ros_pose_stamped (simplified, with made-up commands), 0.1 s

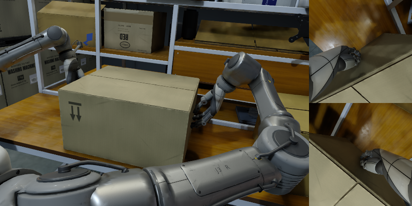R 695 -328 181, 7 93 -37, 18 -38 -91, 20, tips 27 89 114, 32 121 128, 6 131 135, -19 121 129. L 712 63 178, -2 -91 -42, 7 -42 91, 18, tips 27 -90 114, 32 -120 129, 6 -129 136, -19 -119 130. Camera -83 -381 494, 90 21 -38, 26 -96 7
right_pose: {position: {x: 0.6951, y: -0.3281, z: 0.1806}, orientation: {x: -0.826, y: -0.053, z: -0.080, w: 0.555}}
right_gripper: {position: 0.0204}
right_thumb: {thumb_x: 0.0267, thumb_y: 0.0893, thumb_z: 0.1143}
right_index: {index_x: 0.0323, index_y: 0.1213, index_z: 0.1281}
right_middle: {middle_x: 0.0064, middle_y: 0.1305, middle_z: 0.1351}
right_ring: {ring_x: -0.0192, ring_y: 0.1208, ring_z: 0.1294}
left_pose: {position: {x: 0.7122, y: 0.0631, z: 0.1776}, orientation: {x: 0.841, y: 0.025, z: -0.027, w: 0.540}}
left_gripper: {position: 0.0182}
left_thumb: {thumb_x: 0.0268, thumb_y: -0.0898, thumb_z: 0.1145}
left_index: {index_x: 0.0317, index_y: -0.1197, index_z: 0.1289}
left_middle: {middle_x: 0.0061, middle_y: -0.1288, middle_z: 0.1362}
left_ring: {ring_x: -0.0193, ring_y: -0.1192, ring_z: 0.1305}

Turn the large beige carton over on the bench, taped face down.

right_pose: {position: {x: 0.6941, y: -0.3186, z: 0.1780}, orientation: {x: -0.815, y: -0.057, z: -0.079, w: 0.571}}
right_gripper: {position: 0.0273}
right_thumb: {thumb_x: 0.0228, thumb_y: 0.0735, thumb_z: 0.1257}
right_index: {index_x: 0.0323, index_y: 0.1211, index_z: 0.1281}
right_middle: {middle_x: 0.0074, middle_y: 0.1138, middle_z: 0.1403}
right_ring: {ring_x: -0.0197, ring_y: 0.1203, ring_z: 0.1297}
left_pose: {position: {x: 0.7099, y: 0.0521, z: 0.1764}, orientation: {x: 0.830, y: 0.022, z: -0.028, w: 0.556}}
left_gripper: {position: 0.0242}
left_thumb: {thumb_x: 0.0228, thumb_y: -0.0737, thumb_z: 0.1255}
left_index: {index_x: 0.0316, index_y: -0.1197, index_z: 0.1289}
left_middle: {middle_x: 0.0071, middle_y: -0.1088, middle_z: 0.1411}
left_ring: {ring_x: -0.0187, ring_y: -0.1155, ring_z: 0.1318}
